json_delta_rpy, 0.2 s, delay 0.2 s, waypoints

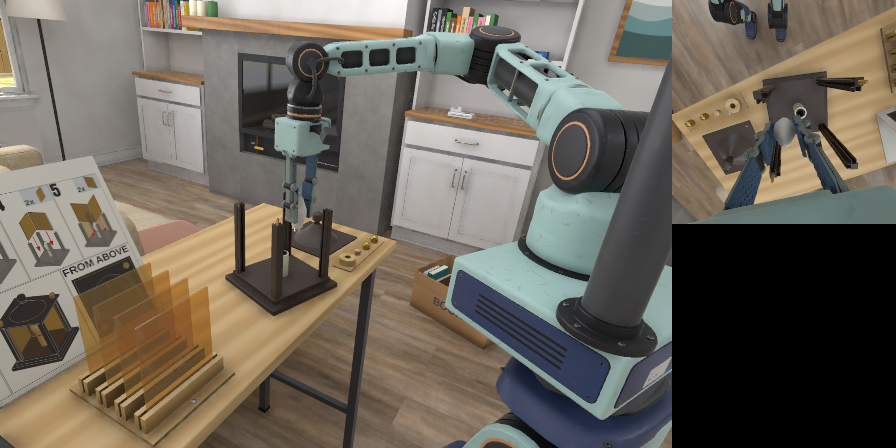R 474 200 963, 1 0 -100, -36 93 0, 33. Base. Camera -228 571 1277, 77 -51 -39, -52 -85 8

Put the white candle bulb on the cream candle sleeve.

{"arm": {"position": {"x": -1.9, "y": 35.6, "z": -7.2}, "rotation": {"roll": -0.2, "pitch": -0.4, "yaw": 22.1}, "grip": 0.21}, "base": {"forward": 0.2, "left": -0.2, "turn_left": 0.0}}
